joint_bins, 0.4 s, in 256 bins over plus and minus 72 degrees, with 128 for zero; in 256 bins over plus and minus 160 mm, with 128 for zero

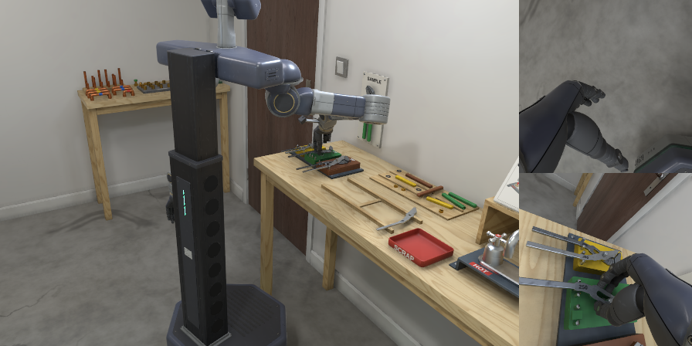R joints 40 82 -110 100 61 -36 24, 479 -53 905, 3 1 -100, 66 75 2, 18, tips 15 30 124, 24 63 125, 6 63 125, -10 42 56, -22 42 51. L joints 90 12 -5 32 2 -35 -7, 107 468 496, -9 -47 -88, -15 -87 48, 96, tips 15 12 123, 21 -106 124, 4 -106 125, -13 -107 122, -28 -104 102. Torso joints 615. Base. Camera -948 -1185 1612, 63 66 -41, 72 -69 0

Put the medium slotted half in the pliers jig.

128 126 127 127 126 129 128 51 126 114 132 129 135 130 129 135 130 128 128 127 128 128 128 128 128 128 128 128 128 128 255 128 128 128 128 128 128 128 128 128 128 128 128 128 128 128 128 128 128 128
